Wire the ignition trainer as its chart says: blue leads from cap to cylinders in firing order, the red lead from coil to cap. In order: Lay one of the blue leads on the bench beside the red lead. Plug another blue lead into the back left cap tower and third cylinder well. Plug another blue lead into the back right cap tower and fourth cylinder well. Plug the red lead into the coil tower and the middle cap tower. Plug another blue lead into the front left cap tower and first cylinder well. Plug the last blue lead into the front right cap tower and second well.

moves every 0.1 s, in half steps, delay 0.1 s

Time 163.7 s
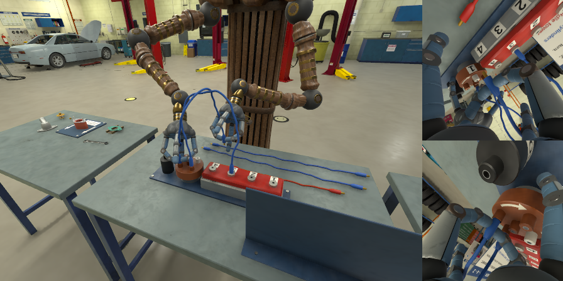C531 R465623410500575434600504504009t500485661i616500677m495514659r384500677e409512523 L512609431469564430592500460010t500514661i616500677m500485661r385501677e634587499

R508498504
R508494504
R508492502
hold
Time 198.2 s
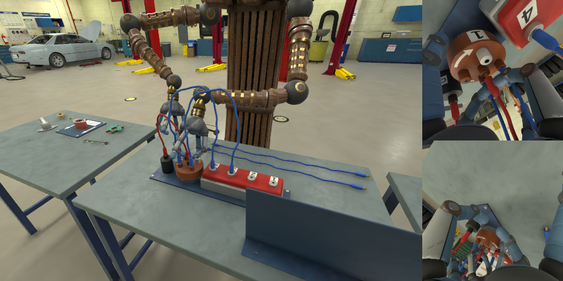C531 R445623472493586449600504493026t500477663i646500657m500523663r355500659e391494559 L473619413476578442592500461010t500514661i616500676m501485661r384500677e595565461

hold
hold
L504504506t500483487m499525479
L504508508t500482485m499527476
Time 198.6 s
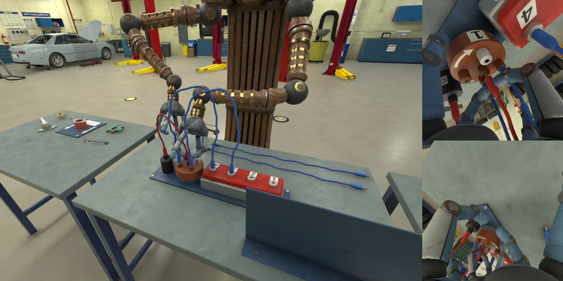C531 R445623472493586449600504493026t500477663i646500657m500523663r355500659e391494560 L473619413477578442592499461010t500514661i616500676m501485661r384500677e594565461

L504514508t500481484m499528475
L502516506
L502520506
L502520506
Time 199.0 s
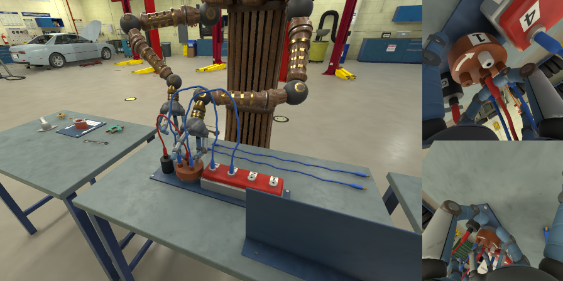C531 R445623472493586449600504493026t500477663i646500657m500523663r355500659e391494559 L473621414476578442592499461010t500514661i616500676m498485660r384500677e594566461

L502526506
L500530506
L500520504
hold
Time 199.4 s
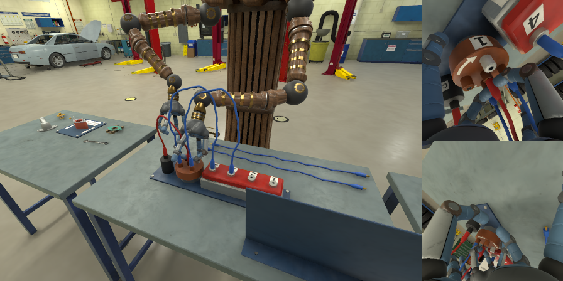C531 R445623472493586449600505493026t500477663i646500657m500523663r355500659e391494559 L474623414476578442592499461009t500514661i616500676m496485659r384500677e594566462

hold
L500508504
L500498504
L500494504
L500492504
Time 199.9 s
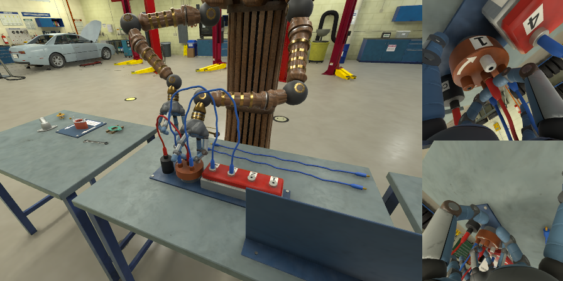C531 R445623472493586449600504493026t500477663i646500657m500523663r355500659e391494559 L474623414477578442592499461009t500514661i616500676m496486660r384500677e594566462

hold
hold
hold
hold
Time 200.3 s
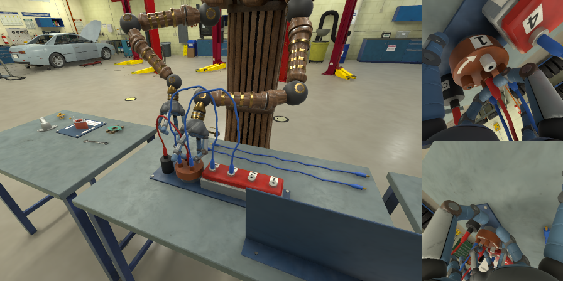C531 R445623472493586449600504493026t500477663i646500657m500523663r355500659e391494560 L474623414477578442592499461009t500514662i616500676m497485660r384500677e594566462

L502498502
hold
hold
hold
L502498502
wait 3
L502496502t500482484m503527477
L500494502t500488490i509500496m503519485r491500496
Lt500500497i520500489m503503496r483500491
L502496502t500507501i524500486m503493502r477500487
L504496502t500508501i520500487m503491503r482500488
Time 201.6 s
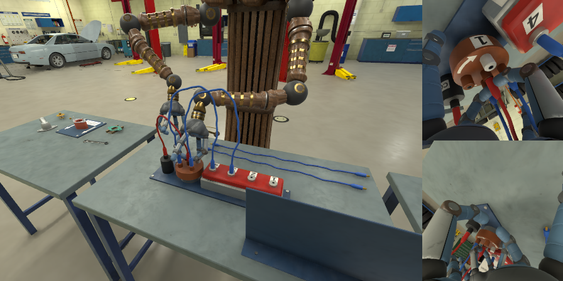C531 R445623472493586449600504493026t500477663i646500657m500523663r355500659e391494560 L473623414477578442592499461010t500516662i623500673m497486660r377500674e594566462

L508494506t500507501i513500490m503490503r481500484
L514488522i507500494m501495502r484500485
L521484542t500501500m500499500r486500487
L533488571t500499500i504500496r491500491
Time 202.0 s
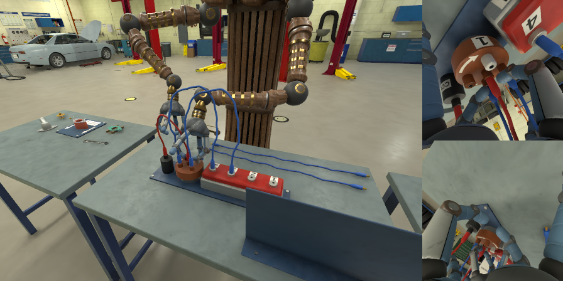C531 R445623472493586449600504493026t500477663i646500657m500523663r355500659e391494560 L475621416476578442592499461028t500524663i643500660m501476663r354500657e596567463

R504498502 L542494593500500498500r496500496e531530531
R512500502502494500500e502498490 L550502609506500496500r500499500e531530535
R526502500504484500500e502500486 L556508613512500494500i504500496r501499502e531530539
R548508499506470500500e507496470 L568514601514506492500r503499503
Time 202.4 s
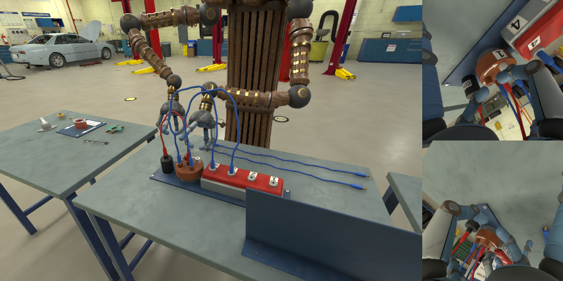C531 R446623472494586449600504495026t500477663i646500657m500523663r355500659e391494559 L483620435476580444592500461027t500523663i643500660m500477663r347500650e603574470

R566512497508460500500e515478438 L580514580516512490500r505500505e564516521
R568510497510460500500e519468422 L587510534512516492500r505500505e582488488
R560508495510464500500e521474432 L590508490508520494500e597468468
R556508497510466500500e521484440 L591508470506524496500
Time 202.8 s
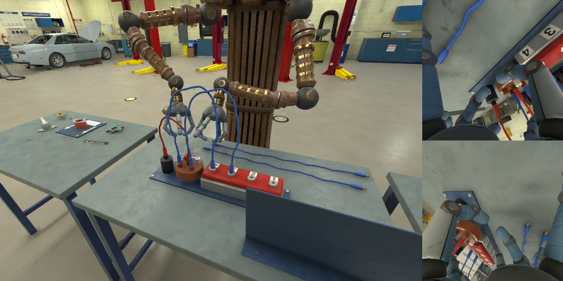C531 R459625472507589454598504522026t500477663i646500657m500523663r355500659e393491549 L499622452476585454588499453026t500523663i643500660m500477663r354500657e618576474

R558508499512464502500e525480432 L597506466506526496500
R564508501514460504500e538476415 L605506464506528494500
R572510499518458506500e556472391 L613506458506532496500
R576512497522460510500e576466371 L621506454506534496500
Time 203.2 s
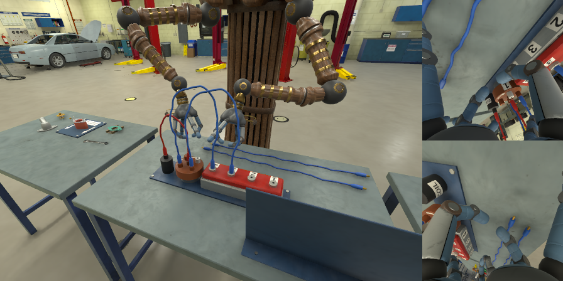C531 R472628472516592465587503548026t500477663i646500657m500523663r355500659e399488534 L519624445470587462578499437026t500523663i643500660m500477663r355500658e644566468

R576512495524462516500e595468364 L625508452504534496500
R574512495526464522500e602478372 L625506452504534496500r498500498
R562522499526470524500e596510396 L625506452506534494500
R550534501524476524500e577544425 L623504452506534494500
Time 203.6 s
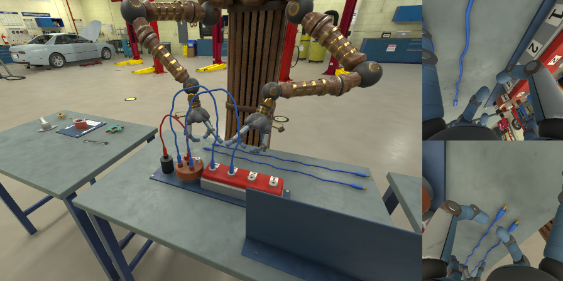C531 R488631471513598487569501572026t500477663i646500657m500523663r355500659e417483508 L544626435464589472559499419026t500523663i643500660m500477663r355500658e672545465

R530536505516484518500e547552459 L621506454504534494500
R512528506508494510500e522546484 L619504454504534492500
R500514504502498504500e508526496 L619502454504534490500
L619502452504532490500
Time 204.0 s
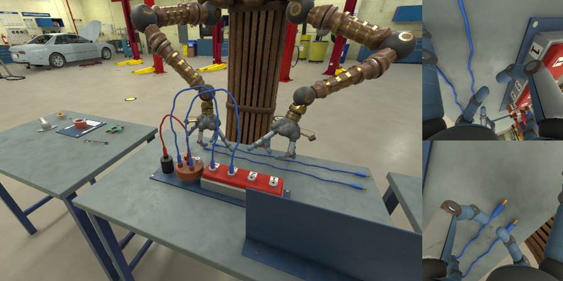C531 R495638471500600500560500580026t500477663i646500657m500523663r355500659e428492497 L571628425463592485536499407026t500523663i643500660m500477663r355500659e687517461

R498500502 L621504450504530488500e493388466
L621502450504530486500e492416478
L619502452502530484500e514478510
L617502454502530482500e527520531
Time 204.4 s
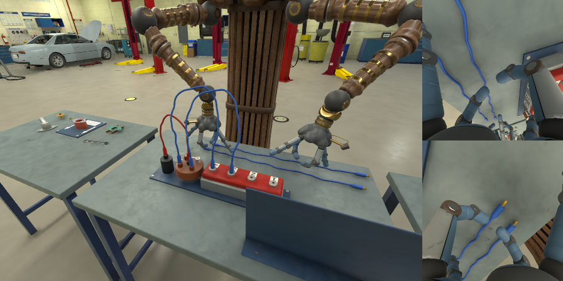C531 R495639471500600500559500581026t500477663i646500657m500523663r355500659e428493497 L597629415468595495513500401026t500523663i643500660m500477663r355500659e688493456

L617504458500528482500e527536535
L615504458498528480500e514520518
L611508460498526480500e500502500
L605510460498524480500
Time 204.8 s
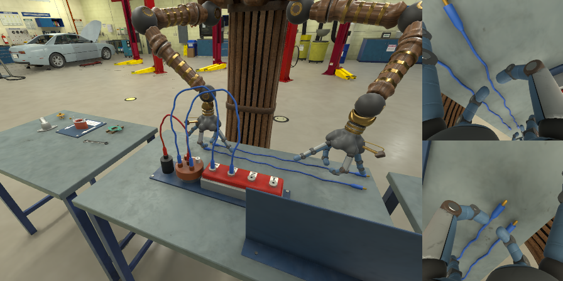C531 R495639471499600500559500581026t500477663i646500657m500523663r355500659e428493497 L624630405480598501491500400026t500523663i643500660m500477663r355500659e695497463

L591520466496522478500e492518494
L570530475494518480500e492534498
L546532487494512484500e490530496
L524524492496506488500
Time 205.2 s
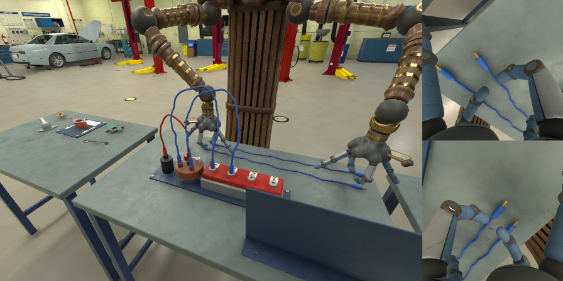C531 R495639471500600500559500581026t500477663i646500657m500523663r355500659e428493497 L644635397494600502475501403026t500523663i643500660m500477663r355500659e695499463

L506512498
L500502500498500496500
hold
hold
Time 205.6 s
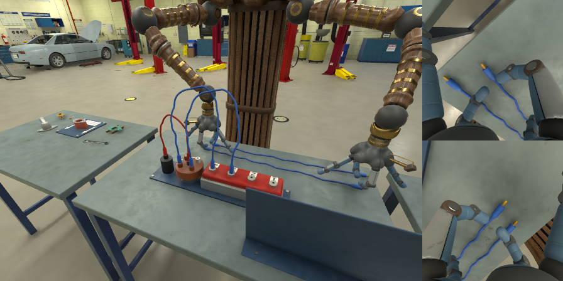C531 R495639471500600500559500581026t500477663i646500657m500523663r355500659e428493497 L648639395500600501472501404026t500523663i643500660m500477663r355500659e693502462

hold
hold
L498498504
R496500504 L494496506
hold
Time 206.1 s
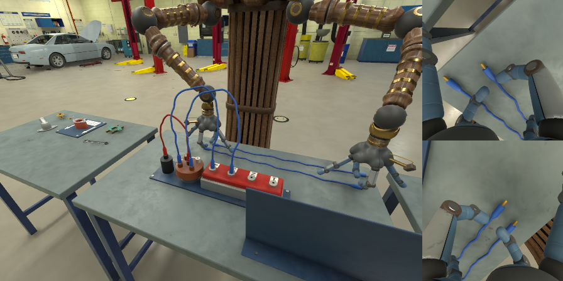C531 R495639471500600500559500581026t500477663i646500657m500523663r355500659e428493497 L648639395500600500472500404026t500523663i643500660m500477663r355500659e693501462

hold
hold
R494510506e490524512 L502508502
R490524508e475548528 L506518502
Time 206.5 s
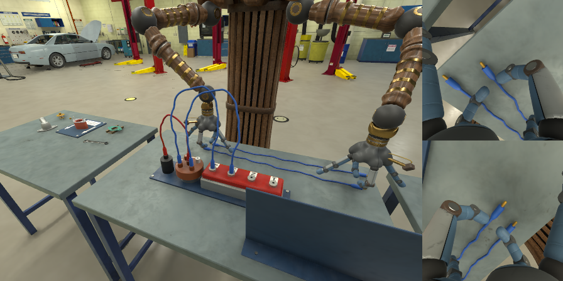C531 R494639472500600500559500581026t500477663i646500657m500523663r355500659e428493498 L647639396500600500472500404026t500523663i643500660m500477663r355500659e693501462

R490532508500500498500e475564534 L506528504
R492534506e479564534 L504534504
R492528498e490552524 L502534504
R494520490e496538516 L500526504
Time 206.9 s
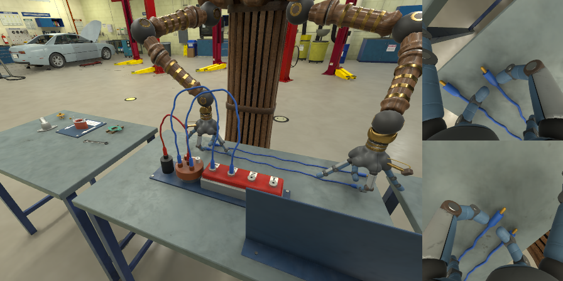C531 R493645473500600501559499581026t500477663i646500657m500523663r355500659e422505505 L648645396500600501472501404026t500523663i643500660m500477663r355500659e692506462

R496514494e498532514 L500516502498500500500
R498510500e498526512 L500508502
R500506504e500516506 L498502502
Re502512502 Lm500500501
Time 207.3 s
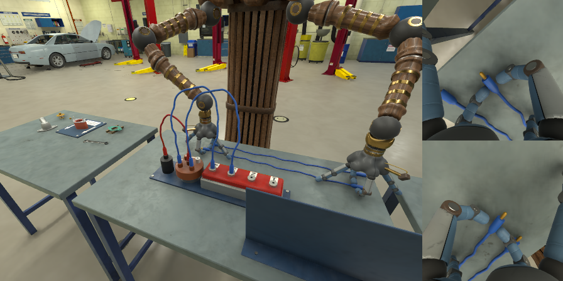C531 R492649471500600501559499581026t500477662i646500657m500523663r355500659e421511508 L649649396500600500472500404026t500522662i643500660m500477662r355500659e691509462

R498502502
Rt500500501 Lt500501501
Rt500502501m500498501r499500499 Lt500498501i503500497m500502501r499500499
R500502500t500504501m500496501e502510502 Lt500496501m500504501
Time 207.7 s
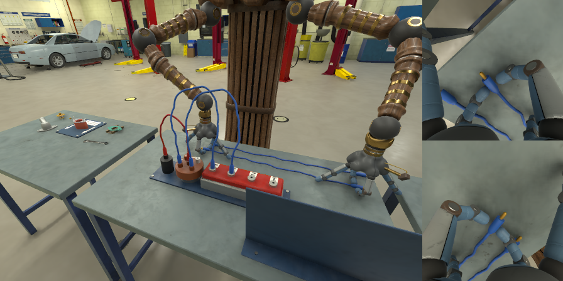C531 R492649471500600500559499581025t500478662i646500657m500522662r355500659e421512509 L649649396500600500472500404025t500522662i643500660m500478662r355500659e691509462

Rm500495500e500518508 L496500504
R500502502t500504500m499495500 Lt500496501m500504501
Rt500504500m499495500 Lt500496501m500504501
Rt500502501m500500501 Lt500496501m500504501
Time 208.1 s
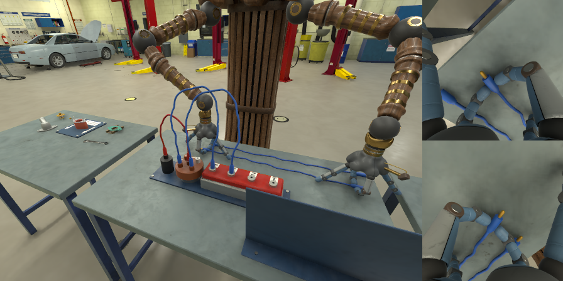C531 R492649471500600500559499581016t500482662i646500657m500518662r356500660e420514510 L648649396500600500472500404016t500518662i642500661m500482662r356500660e691509462

Rt500500499i500500501m500498498 Lt500500499i503500497m500501499
R500502502t500502498i497500503m500495496r502500501 Lt500499497i501500499m500504496r500501500
Rt500503497i492500506m500493495r506500505 Lt500497496i497500503m500507494r505500504
Rt500505497i492500507m500492495r508500506 Lt500495496i494500505m500508494r508500506
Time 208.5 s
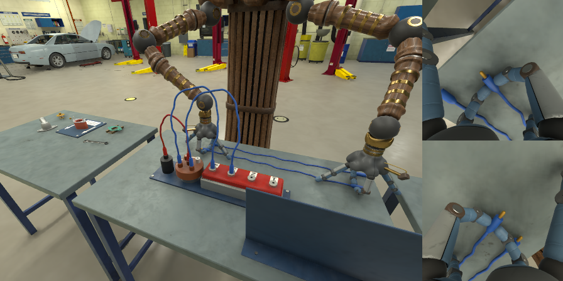C531 R492649471500600500559500581014t500483662i647500657m500517662r357500660e420514510 L648649396500600500472500404014t500517662i642500662m500483662r357500660e691509462

R500496504500502500500t500508494i492500507m500488491r506500505 L498494504500498500500t500492495i493500505m500512492r508500506
R500488504500504502500t500509494i492500506m500487490r507500505 L500488504498494500500t500491494i493500505m500513491r508500506
R500470502502512512500t500509494i493500505m500486490r506500504 L500468502492486490500i494500504r506500505e512496512
R500450502506518524500i494500504 L500448502484480480500i492500505m500513491r504500503e514484510
